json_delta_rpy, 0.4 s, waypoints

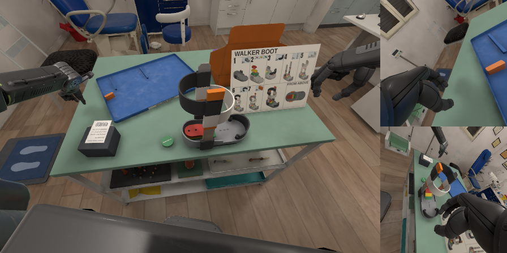R 431 -266 369, -3 -10 -99, 48 87 -10, 23, tips 12 21 104, 20 57 105, 5 57 105, -8 34 56, -18 32 50. L 553 575 113, 1 0 -100, -37 -93 0, 27, tips 13 -20 105, 20 -59 105, 5 -59 105, -9 -34 55, -18 -33 50. Base. Head 8 54. Camera 126 9 605, 58 8 -81, 14 -99 0

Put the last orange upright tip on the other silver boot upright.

{"right": {"position": {"x": -0.5, "y": 0.6, "z": 0.3}, "rotation": {"roll": 0.1, "pitch": 0.0, "yaw": 0.0}, "thumb": {"thumb_x": 0.0, "thumb_y": 0.1, "thumb_z": 0.0}, "index": {"index_x": 0.0, "index_y": 0.0, "index_z": -0.7}, "ring": {"ring_x": 0.0, "ring_y": -0.1, "ring_z": 0.0}, "little": {"little_x": 0.4, "little_y": 0.2, "little_z": -0.4}}, "left": {"position": {"x": -0.5, "y": 0.4, "z": -0.1}, "rotation": {"roll": 0.1, "pitch": 0.0, "yaw": 0.0}, "thumb": {"thumb_x": -0.7, "thumb_y": 0.1, "thumb_z": 0.0}, "middle": {"middle_x": 0.0, "middle_y": 0.1, "middle_z": 0.0}, "ring": {"ring_x": -0.1, "ring_y": 0.0, "ring_z": -0.5}, "little": {"little_x": -0.4, "little_y": -0.1, "little_z": -0.8}}, "base": {"forward": 2.1, "left": 62.5, "turn_left": -7.5}}
